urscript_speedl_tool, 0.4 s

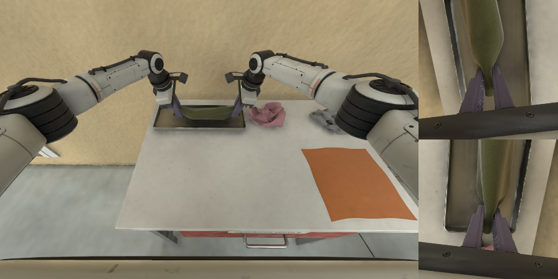R 112 485 533, -18 96 21, 2 -21 98, 15. L -130 485 532, 18 96 21, 1 21 -98, 15. Base. Head 0 52. Camera 1331, 0 79 62, 100 0 0

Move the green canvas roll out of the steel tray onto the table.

speedl(in_tool([0.010, 0.009, -0.062, 0.00, 0.00, 0.00]), a=5) # right
rq_move(240) # right
speedl(in_tool([0.011, -0.010, -0.061, 0.00, 0.00, 0.00]), a=5) # left
rq_move(238) # left
set_base([0.000, 0.000, 0.000])
set_head([0.00, 0.00])
